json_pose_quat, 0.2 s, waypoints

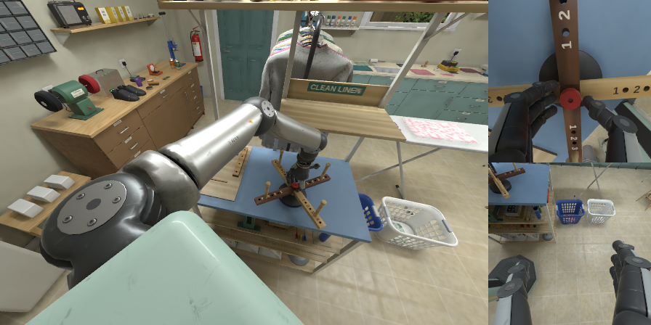R 308 -574 1181, 63 27 -73, 49 -86 11, 126, tips 0 -75 145, 23 74 147, 0 74 147, -23 74 147. L 655 192 939, 0 1 -100, -59 -81 -1, 41, tips 0 30 145, 23 -26 147, 0 -28 147, -23 -27 146. Base. Head 42 46. Camera 114 52 1614, 52 47 -72, 67 -74 0
{"right": {"position": [0.308, -0.574, 1.181], "rotation": [0.044, -0.894, -0.258, -0.363], "gripper": 0.126, "thumb": [0.000, -0.075, 0.145], "index": [0.023, 0.074, 0.147], "middle": [0.000, 0.074, 0.147], "ring": [-0.023, 0.074, 0.147]}, "left": {"position": [0.655, 0.192, 0.939], "rotation": [0.005, -0.951, 0.309, 0.000], "gripper": 0.041, "thumb": [0.000, 0.030, 0.145], "index": [0.023, -0.026, 0.147], "middle": [0.000, -0.028, 0.147], "ring": [-0.023, -0.027, 0.146]}, "base": [0.000, 0.000, 0.000], "head": [0.733, 0.799]}

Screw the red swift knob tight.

{"left": {"position": [0.655, 0.191, 0.939], "rotation": [0.006, -0.955, 0.296, 0.001], "gripper": 0.040, "thumb": [0.000, 0.029, 0.144], "index": [0.023, -0.028, 0.146], "middle": [0.000, -0.028, 0.146], "ring": [-0.023, -0.027, 0.147]}, "head": [0.732, 0.800]}
